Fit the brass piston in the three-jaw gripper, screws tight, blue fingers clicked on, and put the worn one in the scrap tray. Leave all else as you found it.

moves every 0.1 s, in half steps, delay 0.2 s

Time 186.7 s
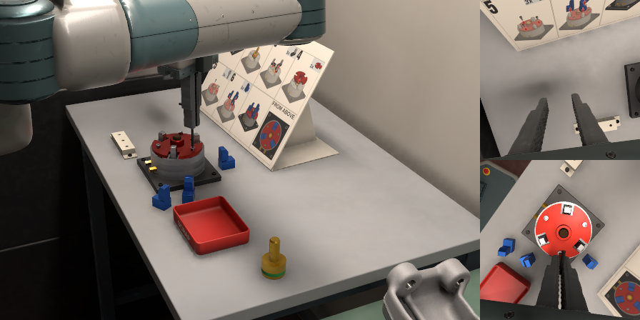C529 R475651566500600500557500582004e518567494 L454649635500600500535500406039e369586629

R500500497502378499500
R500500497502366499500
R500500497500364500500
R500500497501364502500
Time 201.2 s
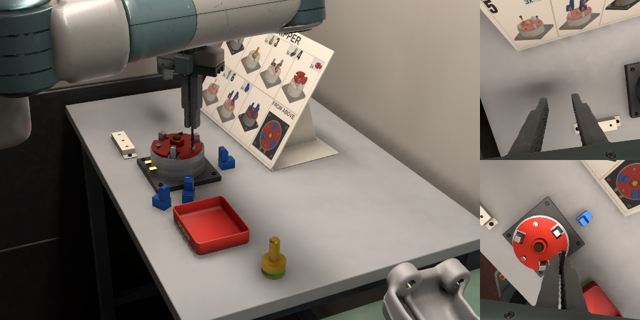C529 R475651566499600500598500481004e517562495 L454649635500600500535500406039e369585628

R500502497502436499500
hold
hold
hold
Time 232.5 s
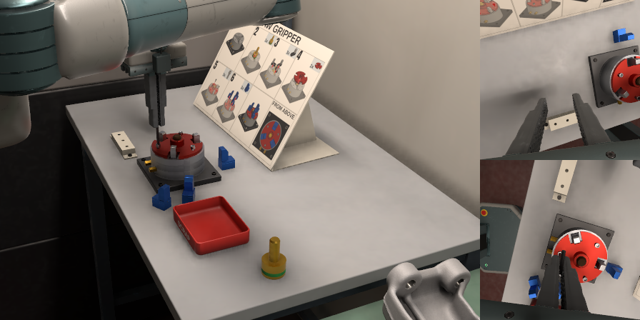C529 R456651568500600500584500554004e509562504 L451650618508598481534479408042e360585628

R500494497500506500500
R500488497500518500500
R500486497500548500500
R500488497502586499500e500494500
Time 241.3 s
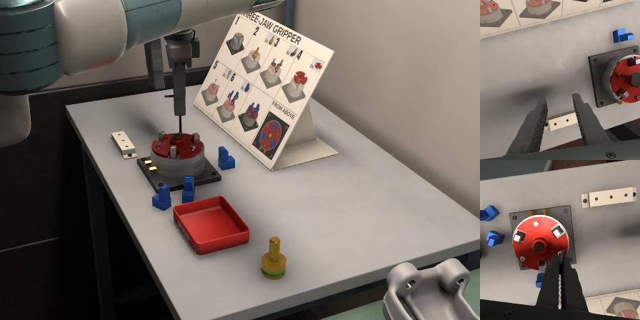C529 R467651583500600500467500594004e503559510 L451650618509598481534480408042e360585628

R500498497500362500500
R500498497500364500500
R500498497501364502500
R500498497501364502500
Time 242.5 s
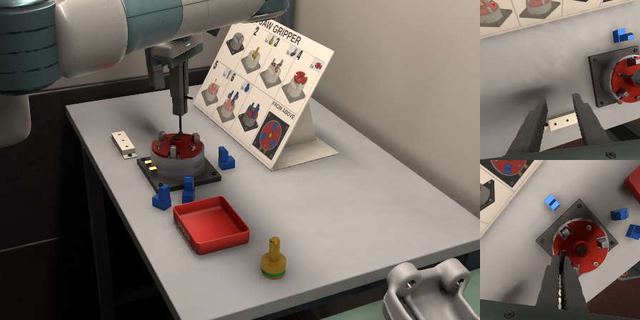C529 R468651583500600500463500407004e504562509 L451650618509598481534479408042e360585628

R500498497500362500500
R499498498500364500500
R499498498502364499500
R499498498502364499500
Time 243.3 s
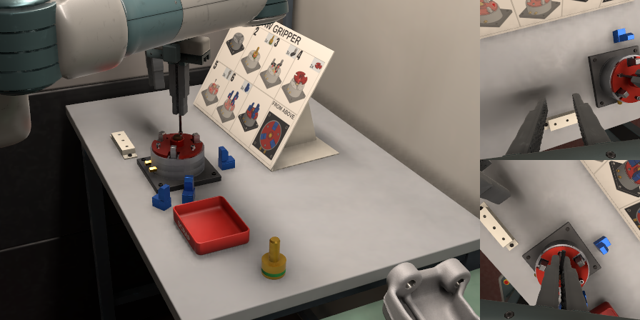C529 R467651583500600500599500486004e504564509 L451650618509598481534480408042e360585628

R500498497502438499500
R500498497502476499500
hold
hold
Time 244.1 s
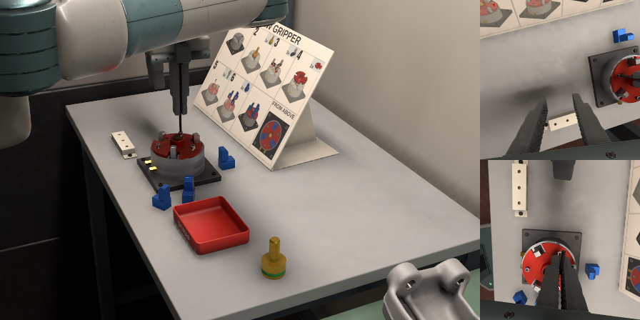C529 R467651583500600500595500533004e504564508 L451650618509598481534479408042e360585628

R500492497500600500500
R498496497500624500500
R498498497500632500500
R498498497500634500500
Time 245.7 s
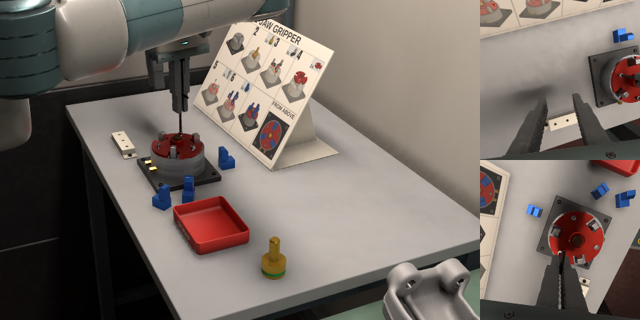C529 R468650583500600500414500449004e504562509 L451650618508598481534479408042e360586628

R499498496500636500500
R499498496500636500500
R498498497500628500500
R500504497500588500500
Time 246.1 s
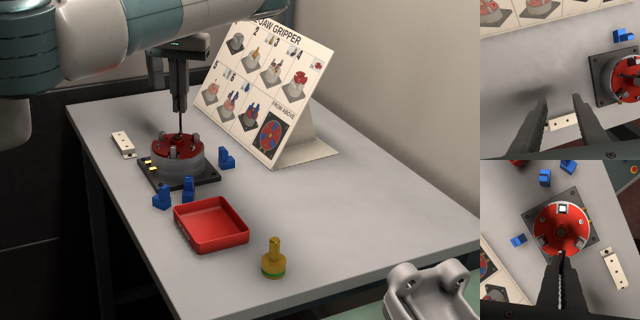C529 R467650583500600500408500539004e504561509 L451650618508598481534479408042e360586628

R500508497500538500500
R499508496500468500500
R499504496500414500500
R500502497502380499500
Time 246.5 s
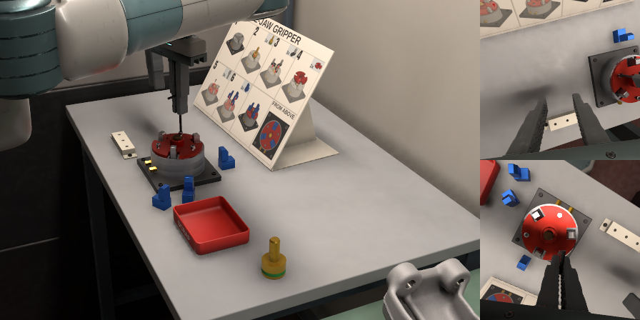C529 R467651583500600500425500566004e504562509 L451650618509598481534480408042e360586628

R500500497500370500500
R500500497500368500500
R500498497500366500500
R500498497501366502500
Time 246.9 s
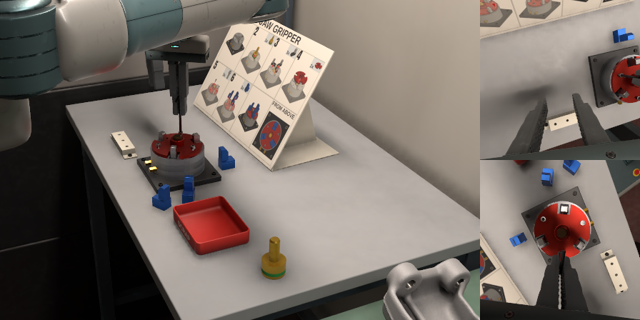C529 R467651583500600500400500495004e504563509 L451650618509598481534480408042e360586628

R500498497501366502500
R500498497500366500500
R500498497502366499500
R499498498502366499500
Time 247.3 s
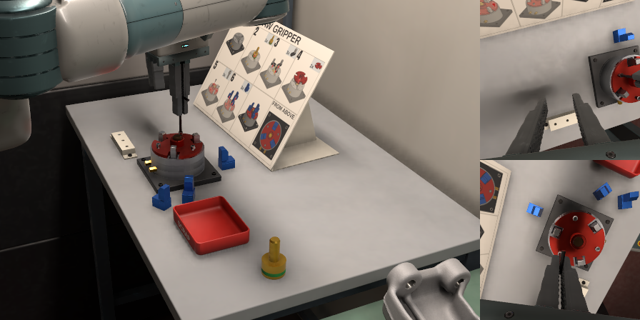C529 R468651583500600500428500430004e504564508 L451650618508598481534479408042e360586628

R500500497500366500500
R499498498500368500500
R499498496500368500500
R498498497500368500500
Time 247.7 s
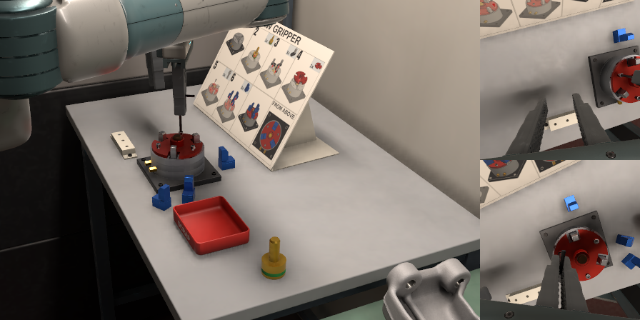C529 R468651583500600500513500401004e504565508 L451650618509598481534480408042e360586628

R499498496500374500500
R500498497500412500500
hold
hold
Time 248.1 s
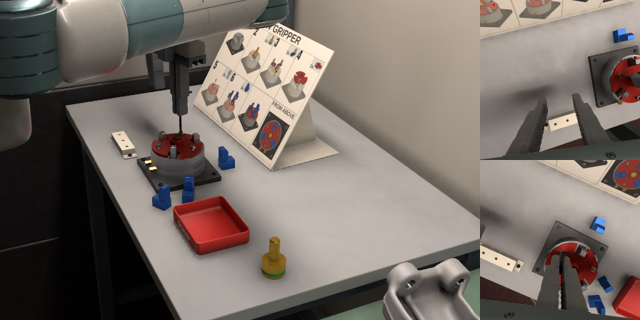C529 R468651583500600500576500436004e504565508 L451650618509598481534479408042e360586628

hold
hold
R499484496
R502468489502498499500 L499496496
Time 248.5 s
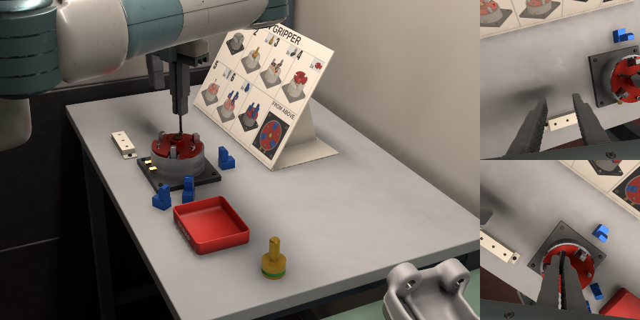C529 R468651583500600500580500440004e504565508 L451650618509598481534480408042e360586628

R509454469 L501484494
R518450443500500500500 L502470489
R529458414e558464440 L509454471503500500500e510494503
R537470391e568470423 L517448448505500504500e531486505
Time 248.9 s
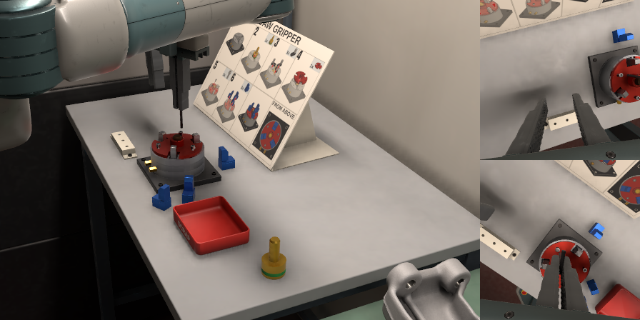C529 R468646580500600501580500440004e506562507 L451649618508598481534479408042e360586628

R542480378e573476410 L525450422509500506500e551492502
R545484371e571482404 L533458402512500506500e569494499
R545486371e564482401 L534466391512500506500
R543488372 L535470385512500506500
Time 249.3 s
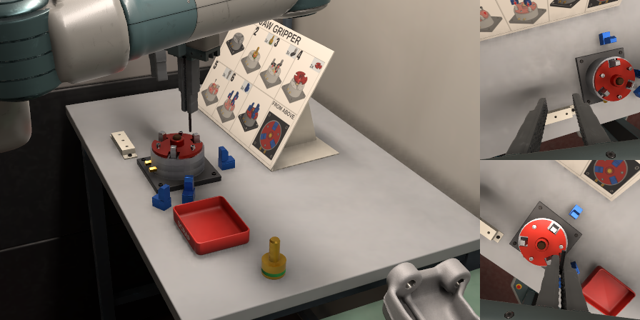C529 R475641562500600501580500440004e518556493 L454641609507599485535484408042e364584629

R543488372 L535470385512500506500
R543486372 L535472388514500505500
R545486371 L532480395512500506500e608492476
R544486369 L529496404511500505500e597480477
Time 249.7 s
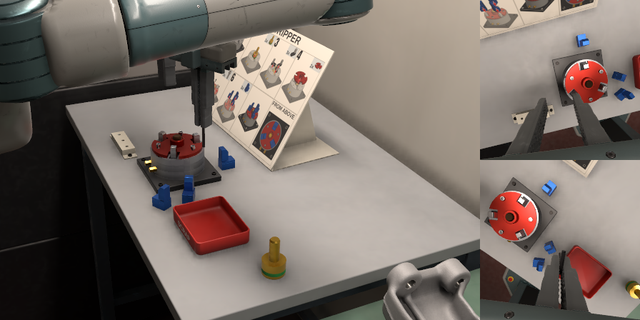C529 R484638537500600501580500440004e532552469 L462635587503600494535493407042e385583627

R545488371 L520530429508500504500e569494479
R543486372 L511564455
R541486373 L504594478501500502500
R541486373e511492359 L501610492
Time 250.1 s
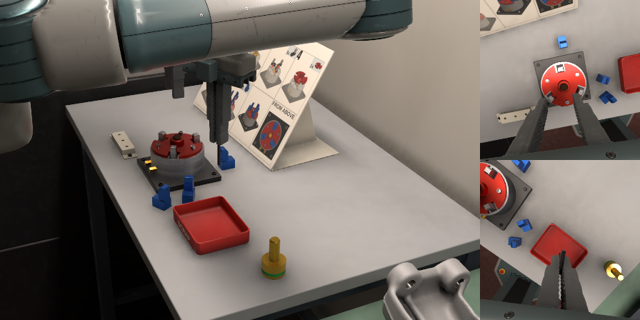C529 R491636517500600501580501440004e537550452 L466637574500600500535500406042e397581624

R543488375e503492352 L499610498
R543486375e494494349 L497600500
R543486375e484500346 L497572500
R541486373e473504347 L499546498
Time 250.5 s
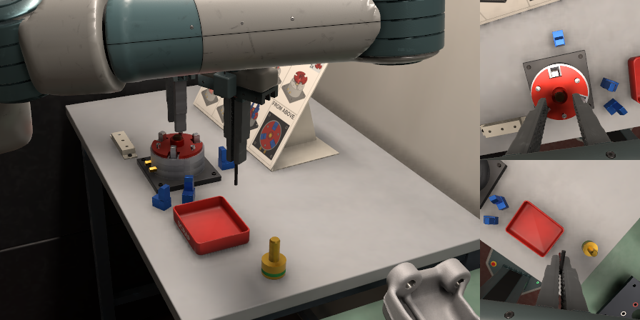C529 R500634493500600501580501440004e540549419 L466658572499600500535500406042e397593621

R541486373e461508345
R543486375e451512348 L499508498500500500460
R543486375e439514349 L497500500500500500460
R541486376 L497498500500500500462
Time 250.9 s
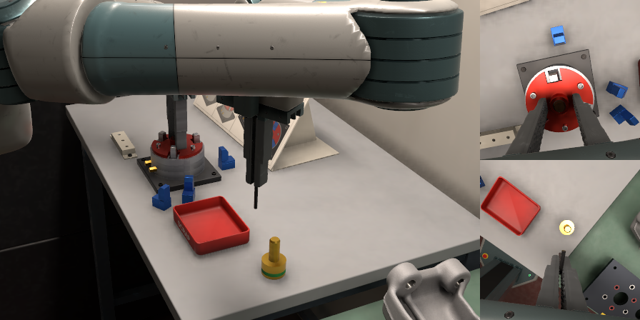C529 R508632470500600501580501440004e533550390 L466665572500600500535500406037e396596620

R541486376 L497492500
R541484376 L497484500
R543486375
R541486376
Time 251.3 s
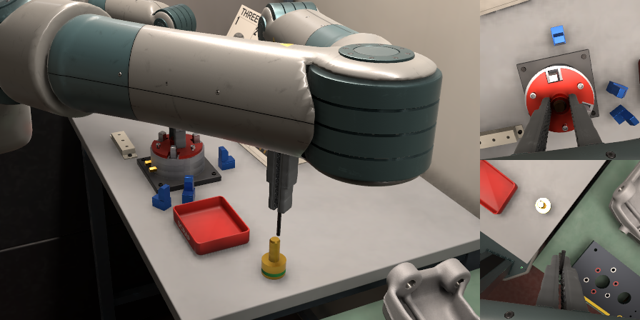C529 R515630451500600501580501440004e523553369 L466664572499600500535500406030e396596620

R541486379
R539486387
R530488409
R522490435
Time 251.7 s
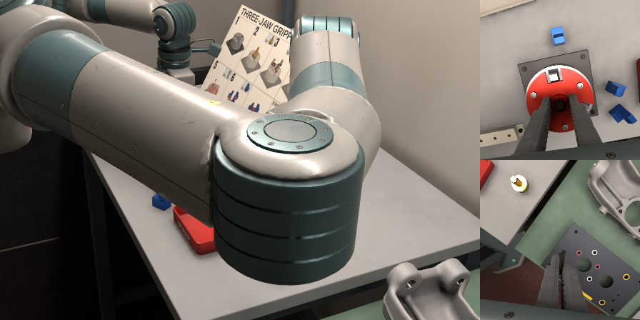C529 R523628429499600501580501440004e505559348 L466663572500600500535500406030e396595620

R511494465
R505496486
hold
hold
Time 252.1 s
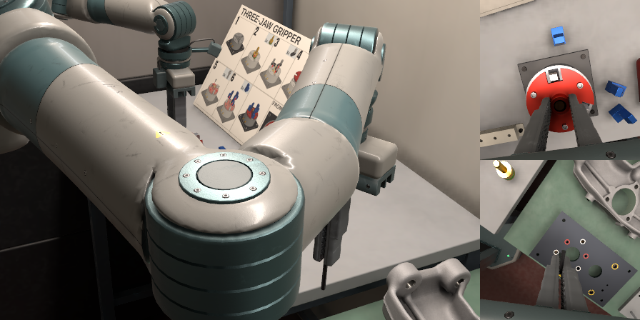C529 R527627418500600500580500440004e494563340 L466663572500600500535500406030e396595620

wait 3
R497498502
R495496504
hold
hold
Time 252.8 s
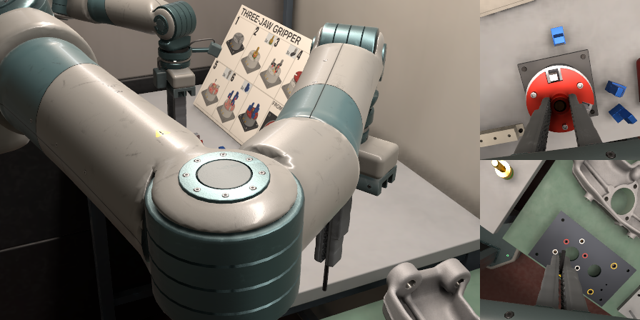C529 R527627418500600500580500440004e495563340 L466663572500600500535500406030e396595620

R496498501
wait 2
L497482500
L498464501
L497438502
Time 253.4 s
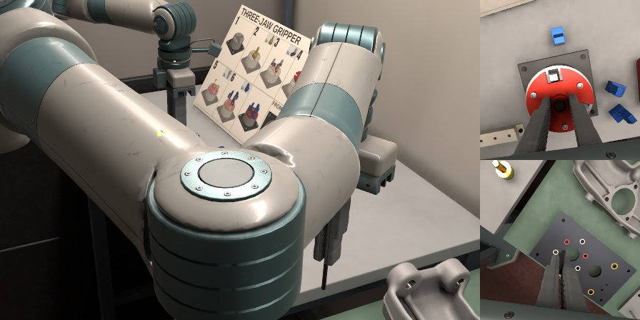C529 R527626418500600500580500440004e495563340 L466663572499600500535500406030e396595620

L494422509
L487430527
L478454548
L470492574
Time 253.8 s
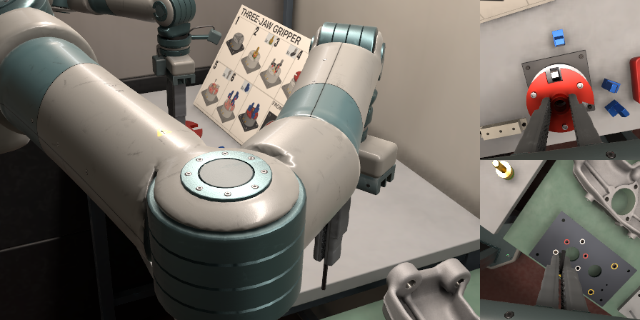C529 R527626418500600500580500440004e495563340 L466652573500600500535500406030e396589622

L464520590
L461538603
L459544604502502499500
L461548600
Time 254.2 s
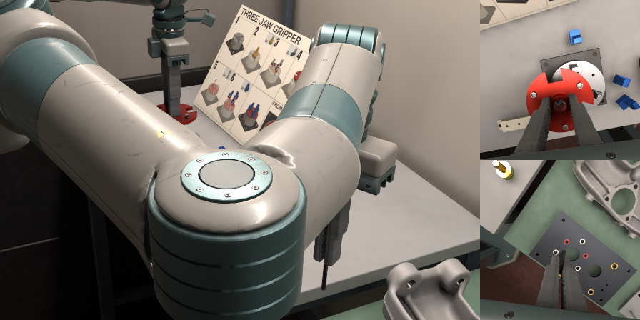C529 R527626418500600500580500440004e495563340 L461652586499600499535500406030e384587626

L464554590
L472570567
L480586544
L489592523
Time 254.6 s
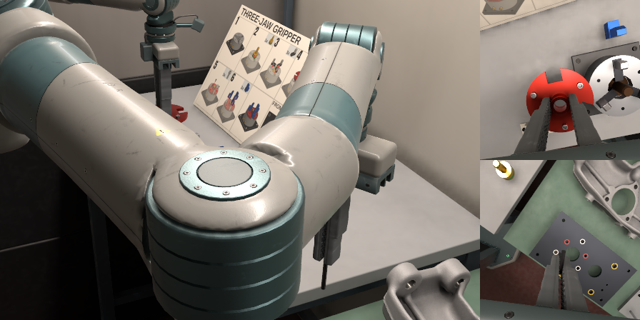C529 R527626418500600500580500440004e495563340 L455661603500600500534500406030e373589627

L494586509
L497562502
L497538500
hold
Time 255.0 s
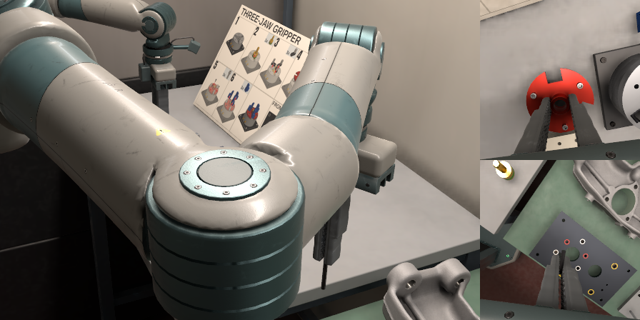C529 R527626419500600500580500440004e495563340 L454677607499600500534500406030e372595625

L499504498499500498512
L499500498
L497498500500500500500
hold
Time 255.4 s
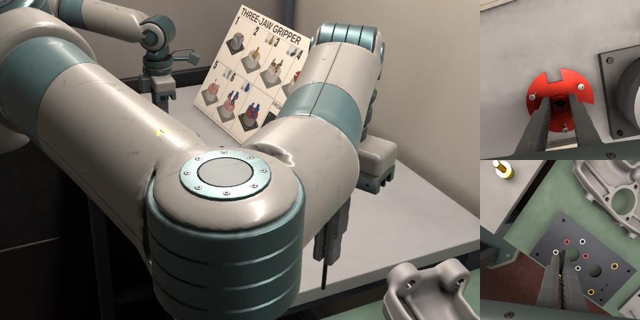C529 R527626418500600500580500440004e495563340 L454681607500600500534500406042e371597625

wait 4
L498500501
L497500502
hold
hold
hold
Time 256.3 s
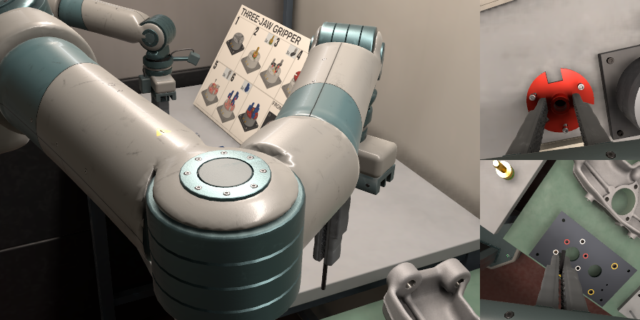C529 R527626418500600500580500440004e495563340 L453681607500600500534500406042e372597625

L499484498500498500500
L499470496500492500497
L501456487500472500500
L501450477500452500500
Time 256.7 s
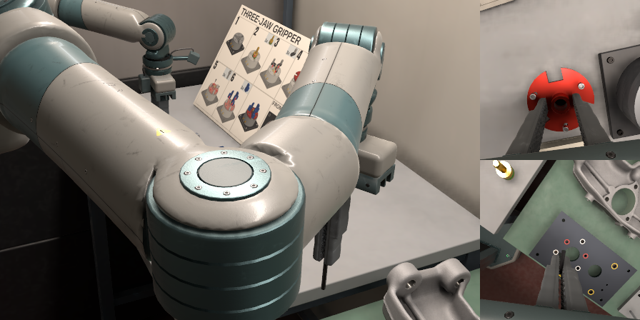C529 R527626419500600500580500440004e495563340 L453679607500600500536500407039e371596625

L503452466500428500500
L503458456500410500497e514500499
L505464452500400500500
L506466451500396500500
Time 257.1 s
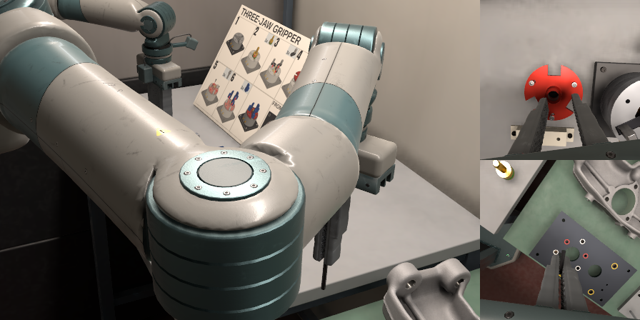C529 R527626418500600500580500440004e495563340 L454670602500600500569500428036e372595625

L505466452500396500500
L504466450500394500496
L504466450500394500500
L506466451500396500500
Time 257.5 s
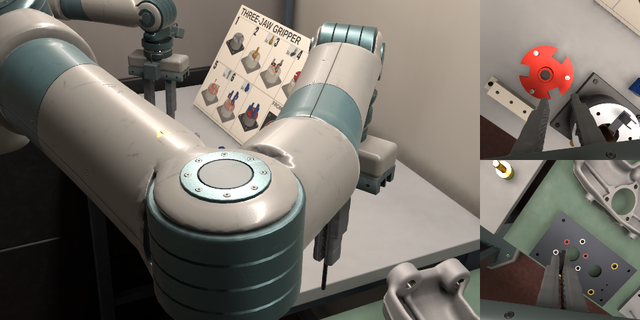C529 R527626418500600500580500440004e495563340 L455664593500600500599500484032e376597624

L505466452500396500500
L505470452500396500500
L504480455500402500500
L503494460500414500497
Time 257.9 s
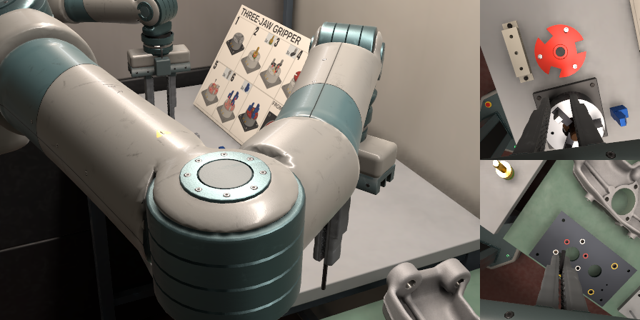C529 R527626418500600500580500440004e495563340 L457659584500600501589499546032e381601622

L500522470498436501497
L499544481498460501497
L497548492500480500497
L498538497500492500497
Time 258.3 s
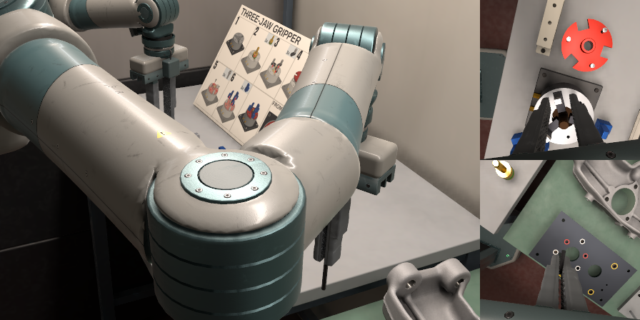C529 R527626418500600500580500440004e495563340 L458661579500600500561500579032e384606619

hold
L497508500499500498471
hold
hold
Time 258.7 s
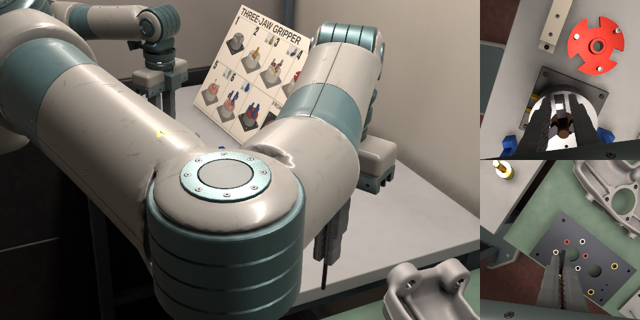C529 R527626418500600500580500440004e495563340 L458666578500600500558500581011e383609618

hold
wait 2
L498484501
L498466501
L500436503e516458515
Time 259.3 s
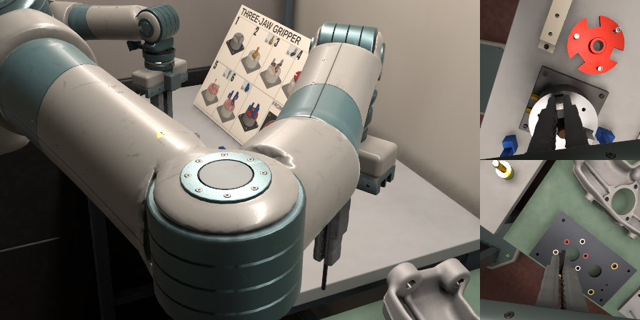C529 R527626418500600500580500440004e495563340 L458666578500600500558500581011e383609618

L502420506e520434525
L511430519e519436523
L523460535e518456514
L538504556
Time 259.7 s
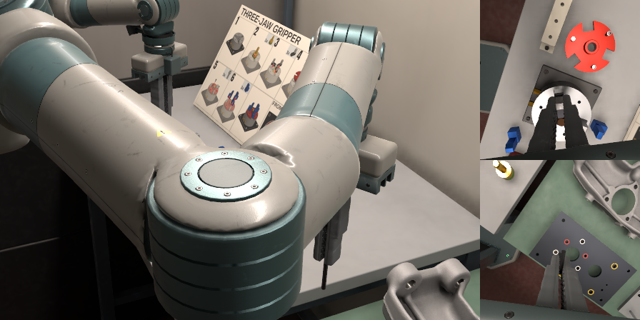C529 R527626418500600500580500440004e495563340 L459654579500600500558499581011e386600621

L550536572
L557556582
L558564584
L557568582
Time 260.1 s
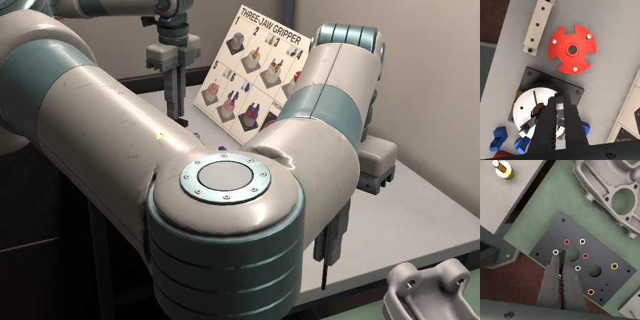C529 R527626419500600500580500440004e495563340 L467658591499600499558501581011e388598621

L554570577
L541570564
L529568543
L515554524e513530481
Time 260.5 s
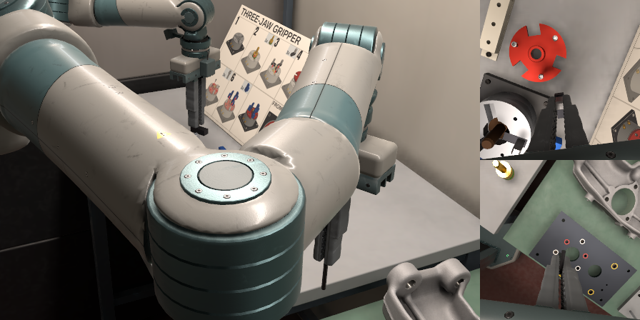C529 R527626418500600500580500440004e495563340 L476669603499600499558501581011e392601619

L505536511
hold
L496508501502502499519
hold
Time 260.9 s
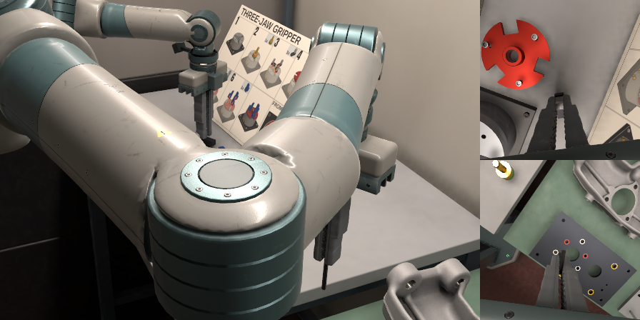C529 R527626418500600500580500440004e495563340 L479678608500600500558500581011e395605616

L497500500
hold
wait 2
L497482500
L498464497500496500500
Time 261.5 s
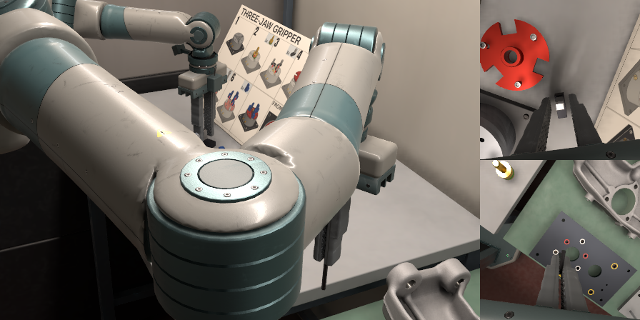C529 R527626418500600500580500440004e495563340 L479679607500600500559500581030e394606616

L495438486500484500500
L494426468500468500500
L489424441500444500500
L487432418500420500500
